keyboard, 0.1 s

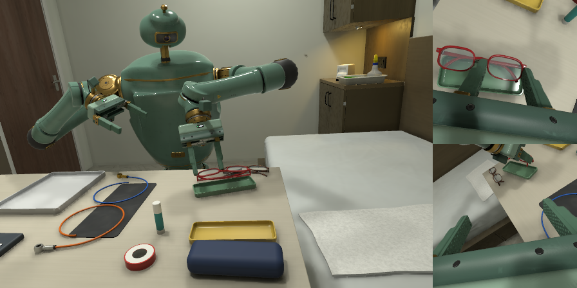R -275 154 821, 83 44 -34, -44 16 -88, 110. L -41 252 634, 13 80 -59, -99 7 -13, 53. Camera 318, -2 29 96, 100 8 0

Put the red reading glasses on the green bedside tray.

L> d1 f5 w3 q1 x3
